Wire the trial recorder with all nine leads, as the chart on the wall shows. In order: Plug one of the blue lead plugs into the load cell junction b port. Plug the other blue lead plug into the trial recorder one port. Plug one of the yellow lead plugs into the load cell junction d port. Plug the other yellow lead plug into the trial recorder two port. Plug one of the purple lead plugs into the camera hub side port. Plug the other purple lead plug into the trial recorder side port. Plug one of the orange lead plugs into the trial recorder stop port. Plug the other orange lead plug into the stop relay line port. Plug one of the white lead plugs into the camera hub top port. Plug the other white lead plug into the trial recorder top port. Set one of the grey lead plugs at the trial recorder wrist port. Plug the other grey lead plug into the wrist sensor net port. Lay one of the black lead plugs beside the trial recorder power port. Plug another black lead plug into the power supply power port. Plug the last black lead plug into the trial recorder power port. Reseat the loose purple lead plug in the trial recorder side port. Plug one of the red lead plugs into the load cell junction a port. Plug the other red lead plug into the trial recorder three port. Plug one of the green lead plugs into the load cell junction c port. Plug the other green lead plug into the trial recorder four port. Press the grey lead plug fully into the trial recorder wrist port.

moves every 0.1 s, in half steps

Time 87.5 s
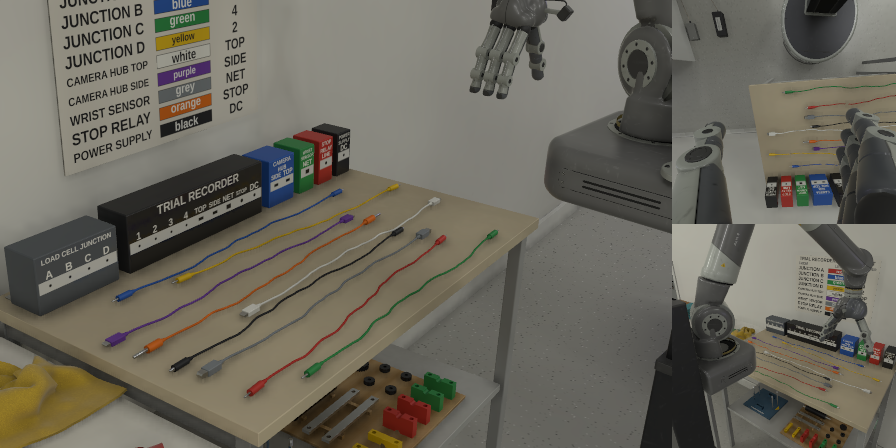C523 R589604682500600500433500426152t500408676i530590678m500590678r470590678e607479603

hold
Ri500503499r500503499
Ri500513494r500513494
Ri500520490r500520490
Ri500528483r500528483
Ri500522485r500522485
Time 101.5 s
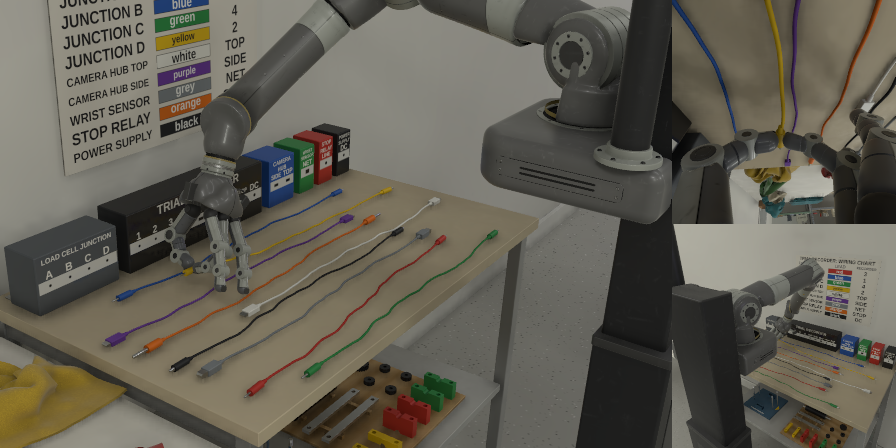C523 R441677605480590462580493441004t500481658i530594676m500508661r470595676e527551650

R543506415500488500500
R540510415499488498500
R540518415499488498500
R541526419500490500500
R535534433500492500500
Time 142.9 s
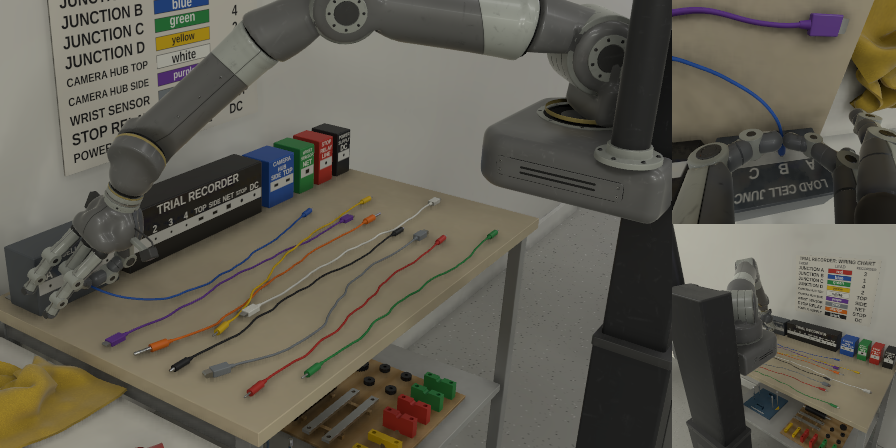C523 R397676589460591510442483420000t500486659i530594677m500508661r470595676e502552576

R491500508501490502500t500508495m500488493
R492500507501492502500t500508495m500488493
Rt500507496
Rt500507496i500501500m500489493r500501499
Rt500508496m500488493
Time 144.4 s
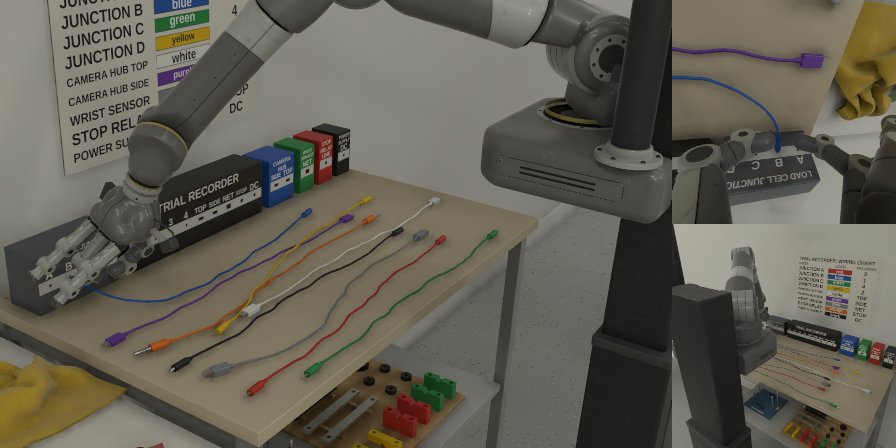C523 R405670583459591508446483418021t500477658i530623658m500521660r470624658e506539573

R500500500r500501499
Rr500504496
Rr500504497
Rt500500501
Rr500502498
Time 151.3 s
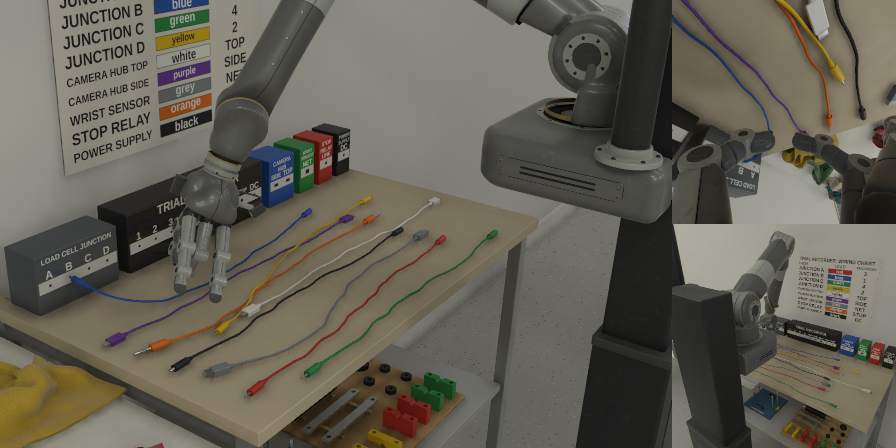C523 R436667589463591482535496406020t500477658i530624657m500520660r470625657e519527623

R485526566498456501500
R487532561498456501500
R491534542497468500500
R494532524497484500500
R499520508
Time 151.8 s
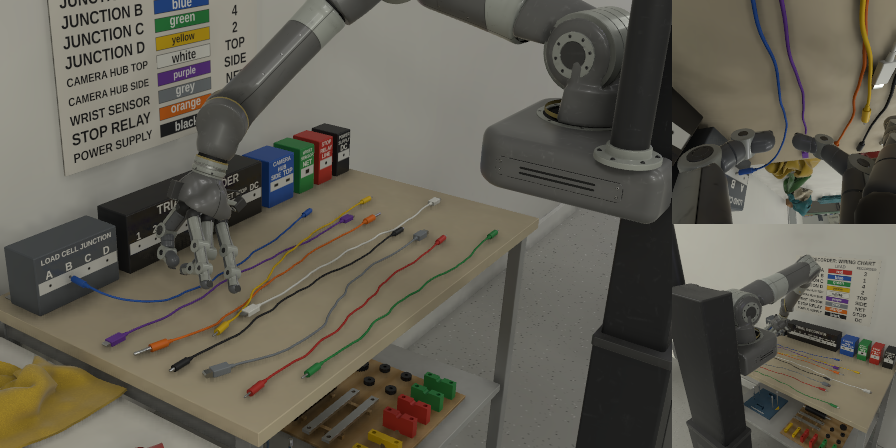C523 R433676604472591468567494426020t500477658i530624657m500520660r470625657e525549647

hold
hold
R500500500
hold
hold
hold
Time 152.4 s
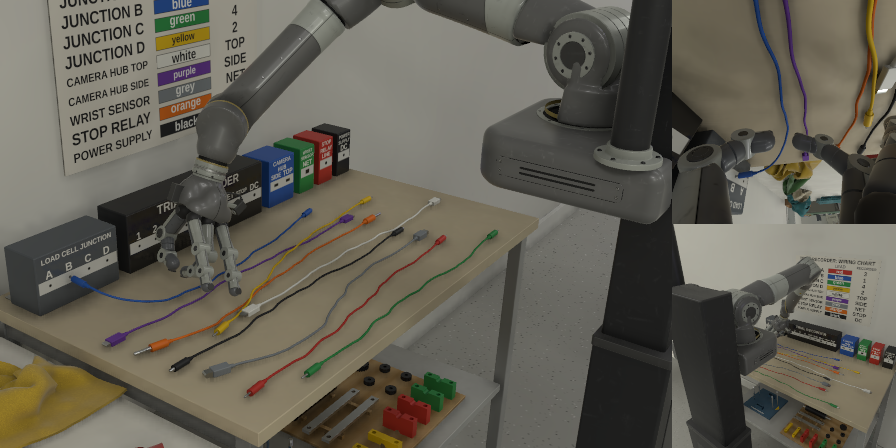C523 R433677604472591468567494426020t500477658i530624657m500520660r470625657e525550647

R499490498500508500500m500499500
R495480497500516500500t500503499i500498502m500495498r500498502
R482470489499530498500t500504500i500501500m500497500r500499500
R470466484496542498500t500503498i500499501m500496498r500498501
R460468479496548498500t500506497i500493506m500492496r500495504
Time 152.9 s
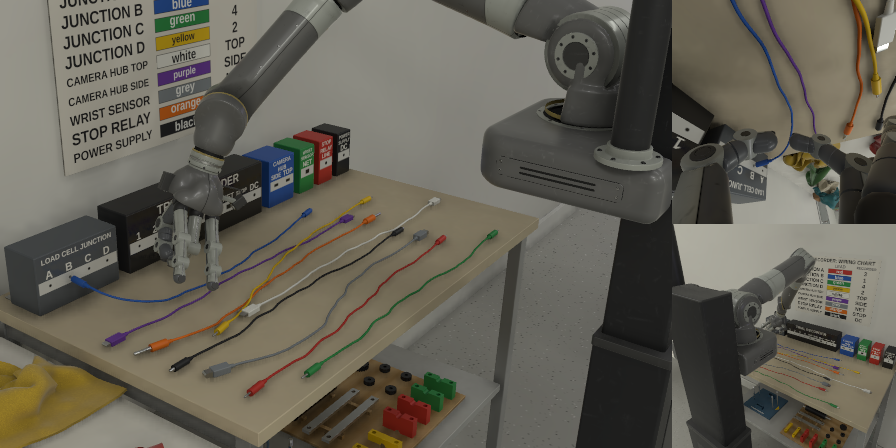C523 R428670601465590474545492411013t500480657i530624658m500516659r470623658e522542641

R456472477496552498500t500500499i500499500m500498499r500501499
R451474474496554498500t500503499i500497503m500495498r500498502
R448480474497554500500t500499502i500504496m500505503r500503497
R447484472497554500500r500503498
R447488472497554500500i500502498
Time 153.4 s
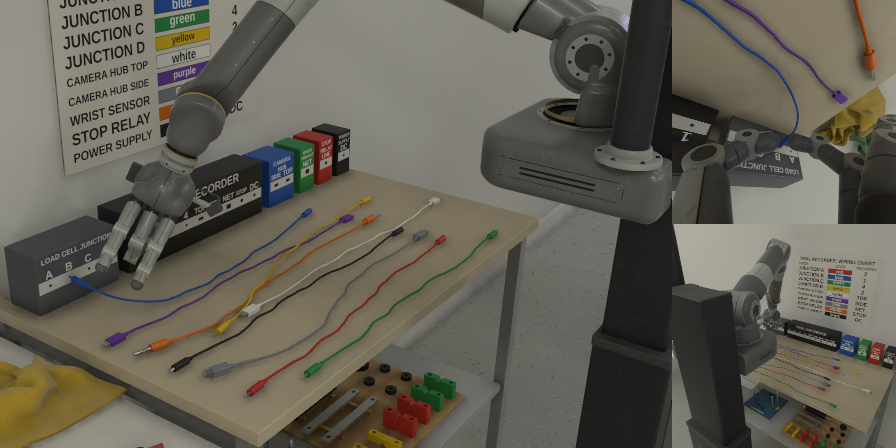C523 R414665595458590490495487401011t500481658i530620661m500516659r470625657e513532615

R447492472496554501500i500505496m500502501
R447498472497552503500i500505496
R449506475498550501500
R455514475498546501500
R469520482500532503500
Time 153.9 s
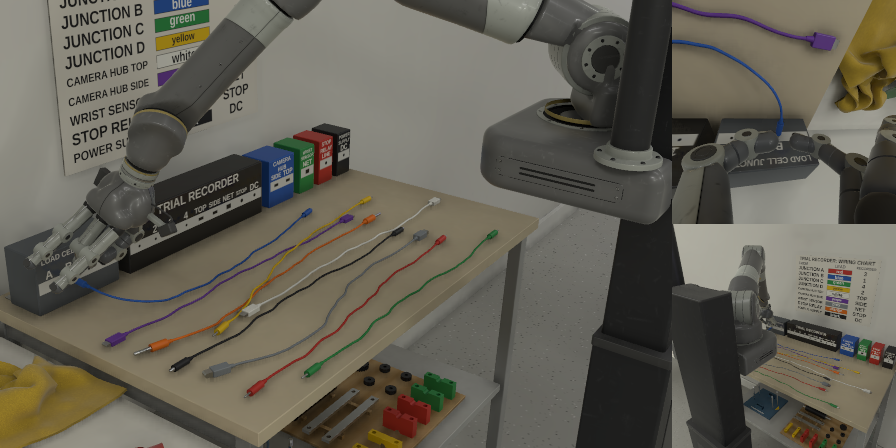C523 R400666588456589507452482414013t500481658i530624658m500517660r470625657e506537586

R484522490501516502500
R494516500
hold
R501502502501500502500
hold
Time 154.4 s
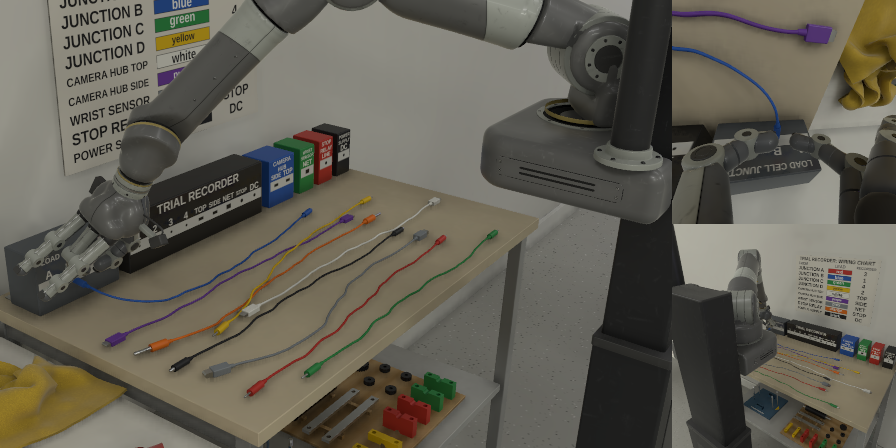C523 R399668587455589509448483416013t500481658i530623658m500517660r470625657e504542580

hold
hold
hold
R498506501
R495514504
R492520507
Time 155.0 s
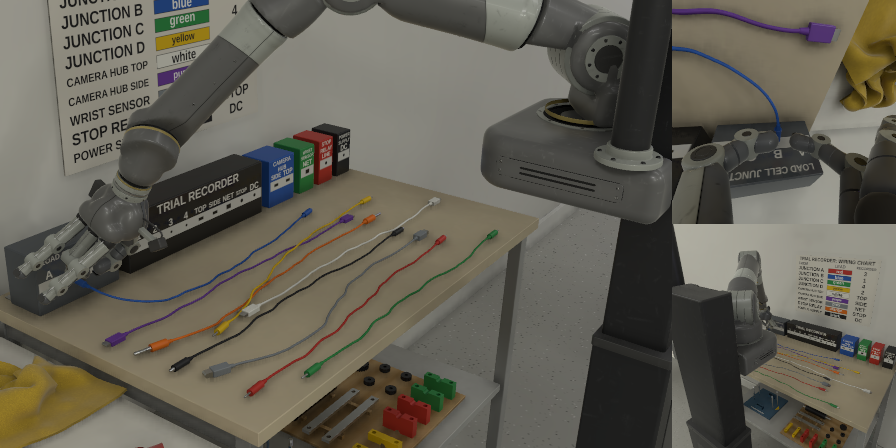C523 R398670588455589509448483416013t500481658i530623658m500517660r470625657e504543581

R491522508
R492520507
R494516505
R497508503
hold
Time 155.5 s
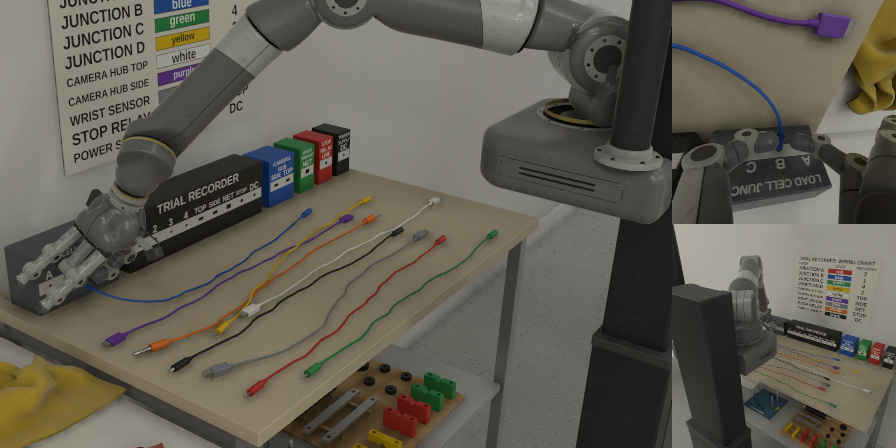C523 R397675589455589509448483416013t500481658i530623658m500517660r470625657e502548582

hold
R500500500
hold
hold
hold
R502504499497500500500
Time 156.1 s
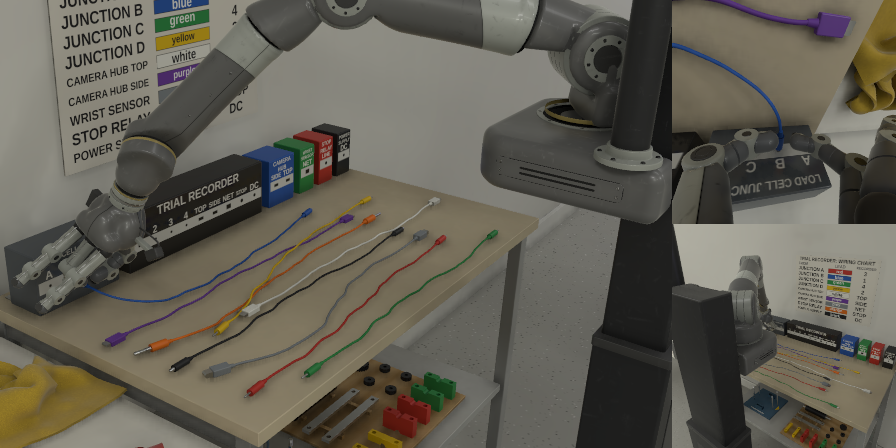C523 R397675589455589509448483416013t500481658i530623658m500517660r470625657e502548582

R502512499496500501500
R500516500496500501500
R502514499496500501500
R502508499
R501502502498500501500
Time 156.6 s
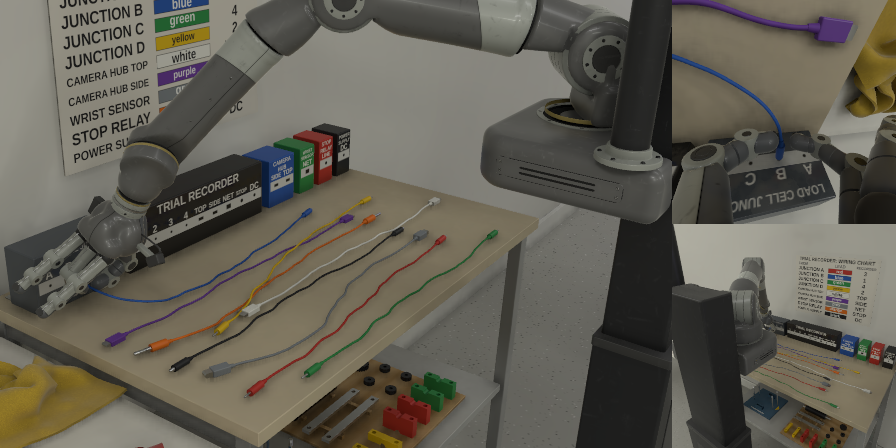C523 R397678588455589506448480417013t500481658i530623658m500517660r470625657e502550584

hold
R500500500
hold
Rt500505500m500495500
hold
Rt500505500m500495500
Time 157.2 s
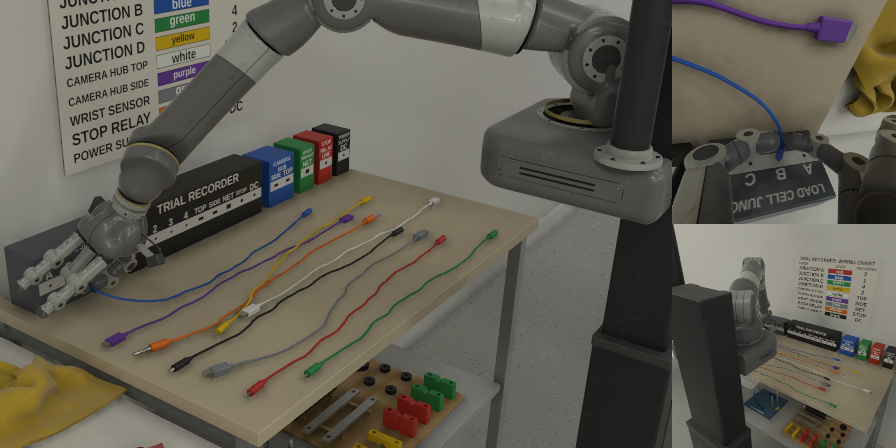C523 R397678588454589506448479417007t500484658i530623658m500514660r470625657e502550585

Rt500504500m500495500
Rt500504500m500495500
Rt500504500m500495500
Rt500502499m500500499
Rt500503497i500499500m500494496r500498501
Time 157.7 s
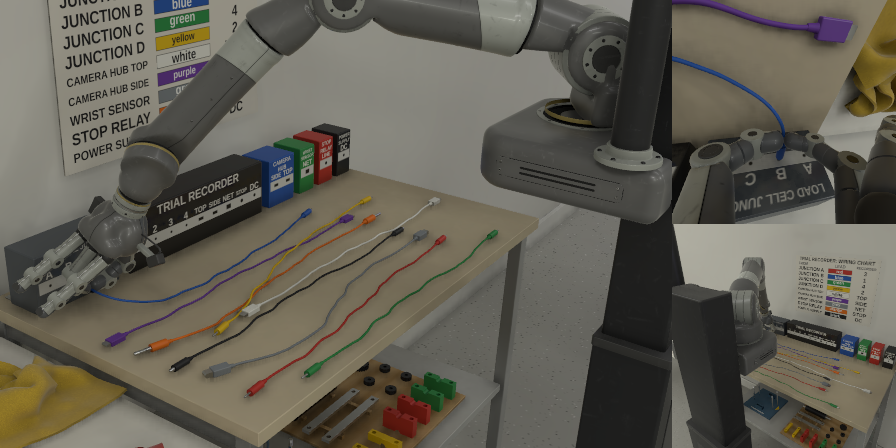C523 R397678588454589506448479417000t500487659i530623658m500510661r470625657e502550585

Rt500504497i500498502m500493496r500496503
Ri500498502r500496504
Ri500499500r500494505
Ri500499500r500493505
Ri500499500r500496503
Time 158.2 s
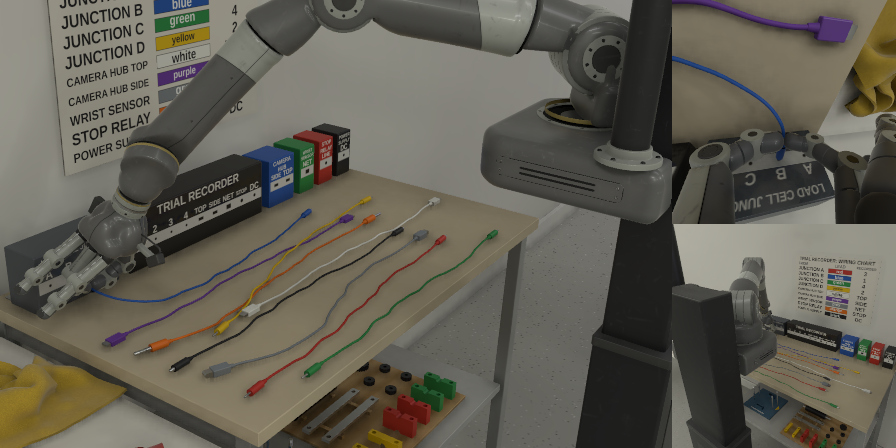C523 R397678588454589506448479417000t500487658i530618662m500510660r470617663e502550585

Ri500496503r500498502
hold
R498498501
R495496504i500499501r500500499
R492496507r500502498
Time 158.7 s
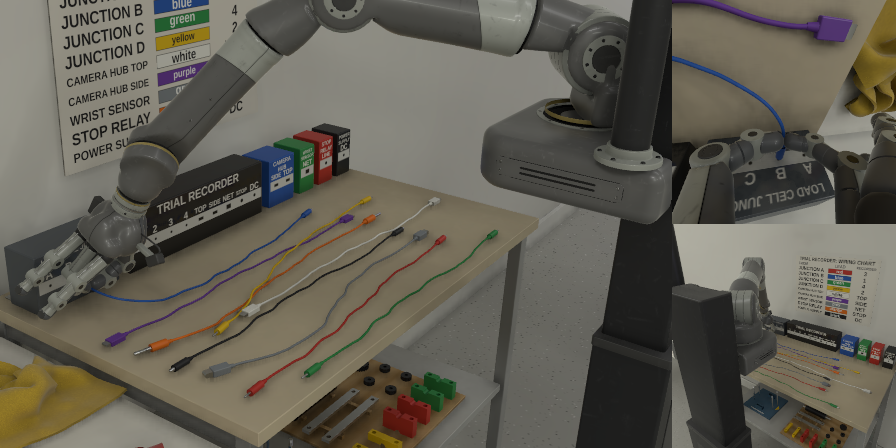C523 R397678588455589506448479417000t500487658i530615665m500510660r470615665e502551585

R489496509r500501499
R488498510i500501500
R486496512i500501499
R485496513
R482494516i500501499
